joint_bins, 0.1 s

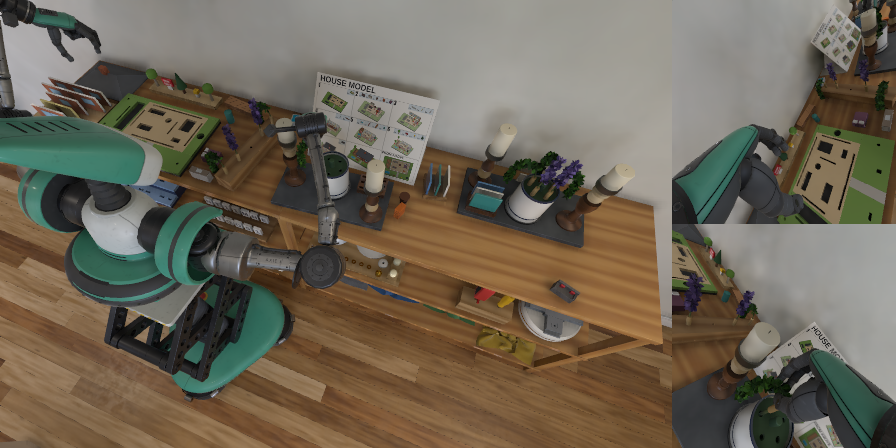R joints 99 85 -60 115 97 -72 4, 492 -310 1045, 8 2 -100, 89 46 8, 16, tips 16 39 124, 23 71 127, 4 69 127, -10 40 66, -21 39 60. L joints 107 69 -41 78 97 -108 -20, 478 429 1178, 1 0 -100, -82 58 -1, 64, tips 14 -7 125, 24 -86 126, 7 -86 125, -10 -40 66, -21 -39 60. Torso joints 173. Base. Camera -138 -660 1815, 45 20 -87, 37 -93 -2

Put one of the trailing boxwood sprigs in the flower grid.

127 128 128 128 128 129 128 3 128 128 128 128 128 128 128 128 128 128 128 128 128 128 128 128 128 128 128 128 128 128 171 128 128 128 128 128 128 128 128 128 128 128 128 128 128 128 128 128 128 128
